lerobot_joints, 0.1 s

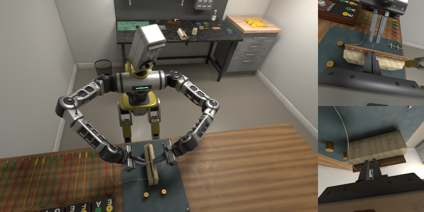R joints 110 33 -125 85 -23 45 106, 509 -51 956, 1 72 -70, -100 1 0, 11. L joints 83 35 -85 83 -57 57 -55, 511 17 956, -1 -76 -65, -100 1 0, 1. Torso joints 365. Base. Camera 915 -106 1808, -67 19 -72, 20 98 7
{"right_j1.pos": 110.1, "right_j2.pos": 33.4, "right_j3.pos": -124.6, "right_j4.pos": 85.3, "right_j5.pos": -22.8, "right_j6.pos": 44.7, "right_j7.pos": 106.4, "right_grip.pos": 10, "left_j1.pos": 83.1, "left_j2.pos": 34.7, "left_j3.pos": -84.6, "left_j4.pos": 82.6, "left_j5.pos": -57.1, "left_j6.pos": 56.7, "left_j7.pos": -55.0, "left_grip.pos": 1, "t1.pos": 365.2, "forward.pos": 0.0, "left.pos": 0.0, "turn_left.pos": 0.0}

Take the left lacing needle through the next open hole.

{"right_j1.pos": 116.3, "right_j2.pos": 25.6, "right_j3.pos": -129.2, "right_j4.pos": 84.2, "right_j5.pos": -29.6, "right_j6.pos": 47.2, "right_j7.pos": 117.5, "right_grip.pos": 10, "left_j1.pos": 83.0, "left_j2.pos": 34.7, "left_j3.pos": -84.6, "left_j4.pos": 82.6, "left_j5.pos": -57.1, "left_j6.pos": 56.7, "left_j7.pos": -55.1, "left_grip.pos": 0, "t1.pos": 365.7, "forward.pos": -0.1, "left.pos": 0.0, "turn_left.pos": 0.0}
